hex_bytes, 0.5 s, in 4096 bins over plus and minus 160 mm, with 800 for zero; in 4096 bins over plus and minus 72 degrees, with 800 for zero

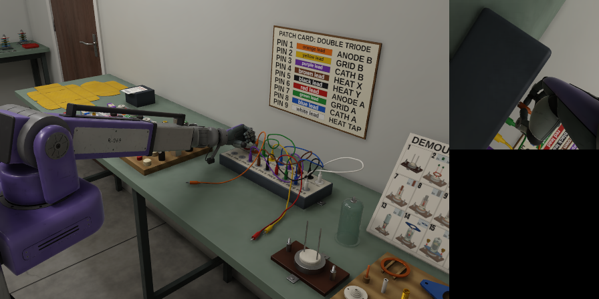R 131 635 1367, 95 17 -25, 24 6 97, 0, tips 18 37 103, 19 59 104, 7 33 75, -8 30 68, -17 31 60. Base. Camera 708, 0 43 90, 100 -1 0

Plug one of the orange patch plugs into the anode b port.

82D803806800800800FE98008187FD8008008008008008008057FF7E98027FE7EA800800800
